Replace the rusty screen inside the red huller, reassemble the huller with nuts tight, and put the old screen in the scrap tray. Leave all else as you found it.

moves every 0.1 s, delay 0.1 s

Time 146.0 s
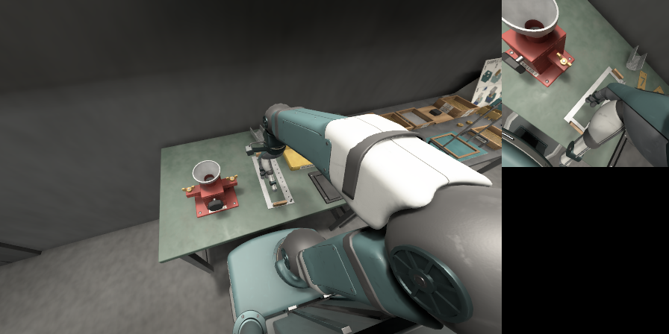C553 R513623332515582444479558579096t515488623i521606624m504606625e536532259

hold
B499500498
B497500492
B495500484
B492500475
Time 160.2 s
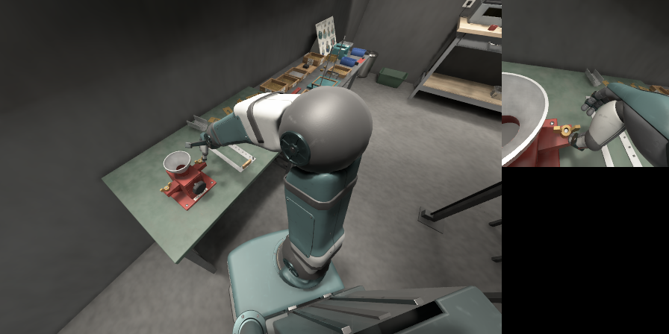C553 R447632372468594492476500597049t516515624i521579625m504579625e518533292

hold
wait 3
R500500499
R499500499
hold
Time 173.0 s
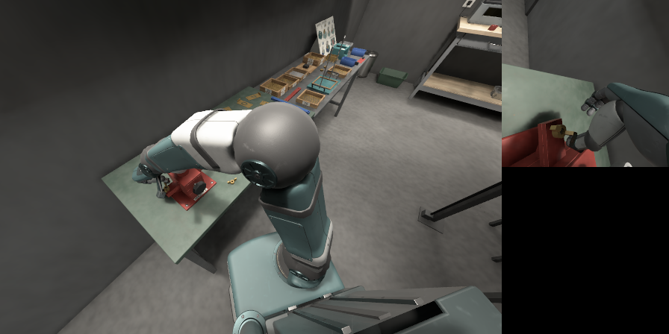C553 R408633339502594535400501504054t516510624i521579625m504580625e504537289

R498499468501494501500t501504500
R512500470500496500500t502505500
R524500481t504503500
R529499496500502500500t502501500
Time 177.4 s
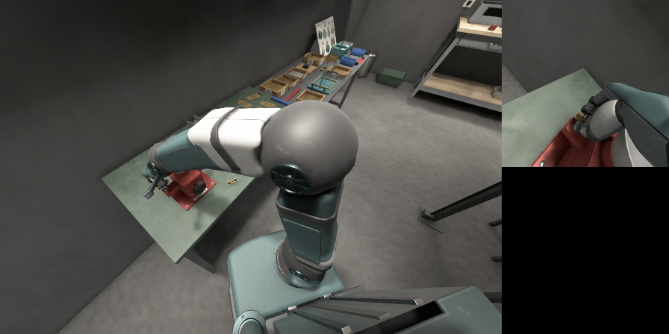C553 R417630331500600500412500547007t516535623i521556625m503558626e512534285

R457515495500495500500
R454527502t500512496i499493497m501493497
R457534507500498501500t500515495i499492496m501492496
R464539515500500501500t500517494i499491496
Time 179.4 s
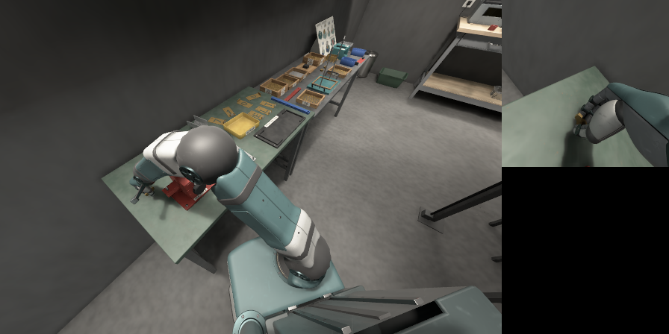C553 R388659341500600500410500544014t516530624i522558625m504560625e480553301

R501486501t500462499i500536500m501537498
R501475501t500471498i500529500m500532499
R502463501t500485498m500517500
R504455501t500496499i499508499
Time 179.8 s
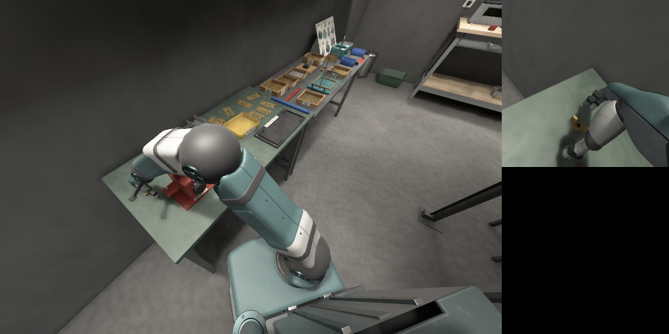C553 R389655341500600500410500544083t516496625i522593626m504595624e482551299

R507450502500500500500
R510450503500501500500
R514451504500502500500
R518452506500502499500i500502499
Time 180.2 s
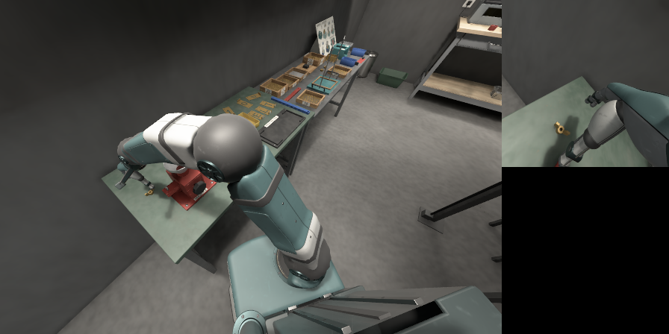C553 R391634342500600500411499545096t515487623i521604625m504607625e491544296

R523455507500503499500
R528458508500503499500
R535464508500504499500
R540469509500505500500
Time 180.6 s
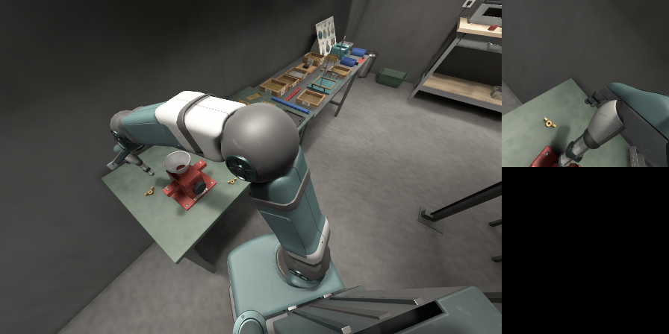C553 R401615344500600500413500549096t515488623i521602625m504607625e502538292

R545477509500506500500
R548485508500506499500
R547498506500505499500
R542509505501505499500
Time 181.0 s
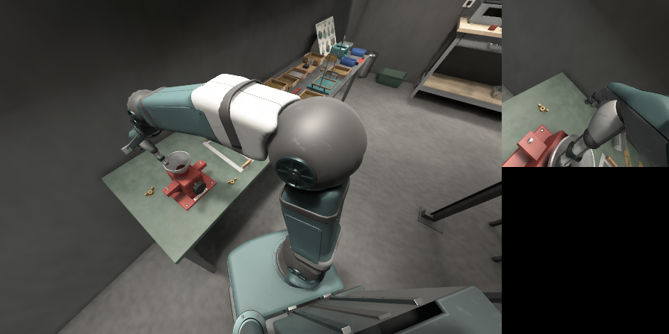C553 R418604347500600501417500556096t515488623i521601626m504607625e516533286

R529517503
R516521502500502499500
R506522502
R502519501
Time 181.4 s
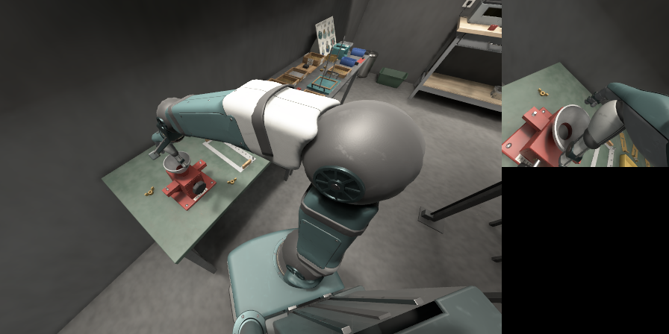C553 R431610348501600502420500560096t515488623i521601626m504607625e523531282

R500510501
R500504500i501504499
Ri501504499
Ri501504499
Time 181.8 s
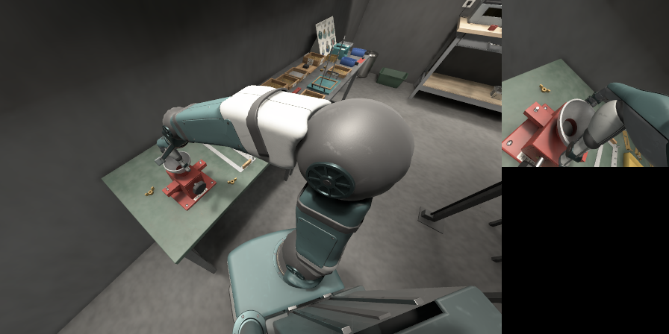C553 R431615349501600501420500560096t515488623i521603625m504607625e522532283

Rt500505502i500495501m500493501
R500500500t500512501i500488501m500487500
Ri500490501m500487500
R501501499t500505500i500502499m500499500
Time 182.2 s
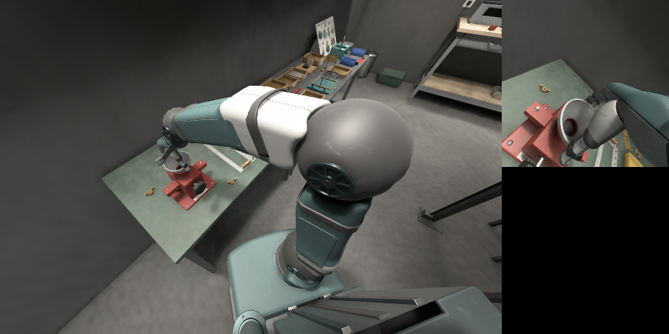C553 R431615349501600501420500560093t515493624i521601626m504600625e522532283

Rt500510502i499496502m500497501
Rt501532501i499479503m500488500
Rt502551495i499462502m500479499
Rt503557491i499458500m500477498
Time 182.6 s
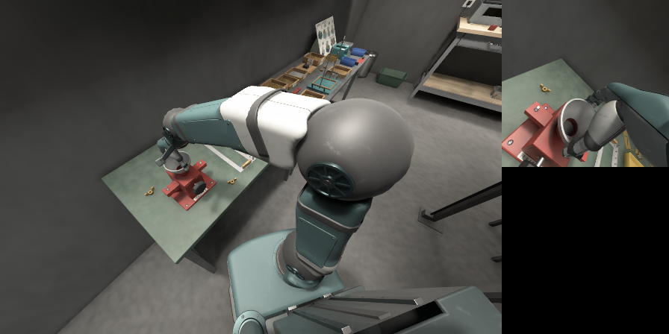C553 R431615349501600501420500560087t515498625i521601626m504599625e522532283

Rt503558490i499459499m500477498
hold
R501499500
R501497500
R501489500
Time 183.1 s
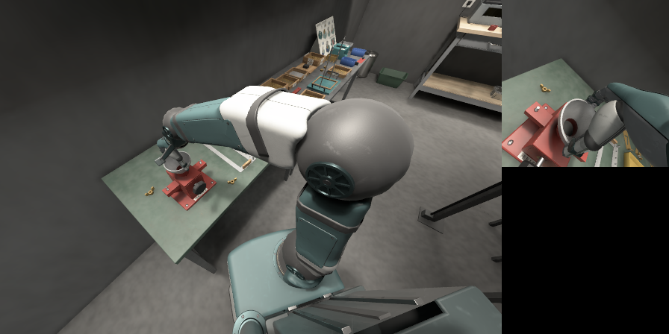C553 R432615349501600501420500560085t515499625i521599626m504598625e522532283

R500480500
R497472500
R492471502500499500500
R477473506500498500500
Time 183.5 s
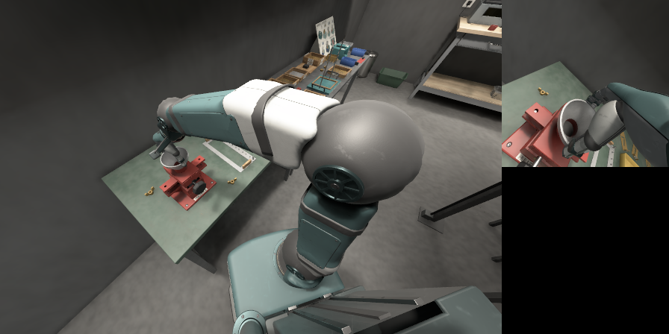C553 R431609349501600501420500560085t515498625i521598626m504597625e523531282

R462480508500496500500
R450489509500495500500
R446497508500495501500
R445503506500495501500
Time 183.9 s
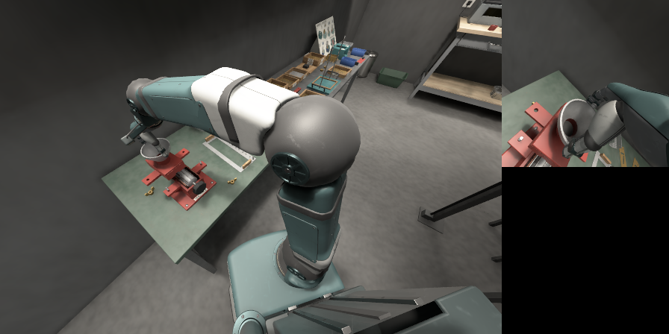C553 R414601352502600501417501555085t515498625i521598626m504598625e514534288

R446507504500495501500
R447513503500496501500
R448517502500496501500
R451523501501496501500
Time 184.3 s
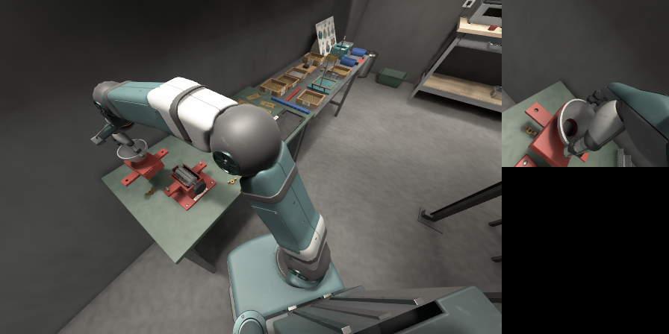C553 R392606354502600500413501550085t515498625i521598626m504598625e496542297

R455528499501496501500
R461536498500497501500
R468540498500498501500
R478540499
